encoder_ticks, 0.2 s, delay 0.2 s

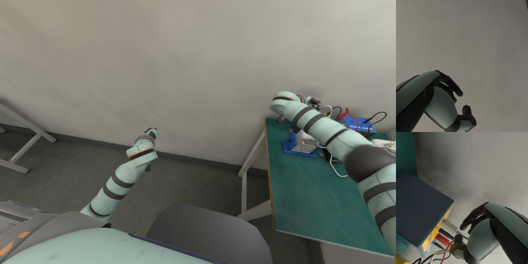R joints 65 33 -61 58 33 -117 63, 635 -365 941, -18 -93 -32, 98 -20 2, 5, tips 15 27 90, 15 52 91, 5 37 59. L joints -3 24 -15 132 1 -91 2, 401 340 879, 27 82 -51, -91 38 14, 12, tips 14 -22 90, 14 -57 92, 5 -36 62. Torso joints 263. Base. Head 14 49. Camera 121 19 1380, 56 16 -81, 24 -97 -2
2790,2422,1357,2706,2426,721,2767,5,15,27,90,15,52,91,5,37,59,2011,2322,1882,3547,2055,1011,2071,12,14,-22,90,14,-57,92,5,-36,62,263,0,0,2048,2204,2602

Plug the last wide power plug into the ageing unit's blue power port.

2791,2420,1359,2706,2428,718,2767,8,15,25,90,15,54,92,5,37,61,2011,2322,1882,3547,2056,1011,2071,12,14,-22,90,14,-57,92,5,-36,62,263,0,0,2048,2203,2602
